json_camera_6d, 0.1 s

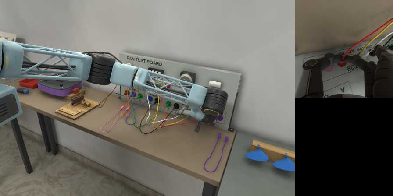R 252 93 1041, 2 28 96, -87 -47 15, 0, tips 0 -14 157, 30 97 175, 0 8 159, -30 97 175. Camera 601, 2 -89 -45
{"arm": {"position": [0.252, 0.093, 1.041], "rotation": [-0.497, 0.836, -0.235, -0.868, -0.473, 0.151], "gripper": 0.000, "thumb": [0.000, -0.014, 0.157], "index": [0.030, 0.097, 0.175], "middle": [0.000, 0.008, 0.159], "ring": [-0.030, 0.097, 0.175]}}

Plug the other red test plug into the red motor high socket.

{"arm": {"position": [0.254, 0.089, 1.050], "rotation": [-0.490, 0.839, -0.236, -0.871, -0.468, 0.146], "gripper": 0.000, "thumb": [0.000, -0.004, 0.152], "index": [0.030, 0.095, 0.176], "middle": [0.000, -0.008, 0.149], "ring": [-0.030, 0.095, 0.176]}}
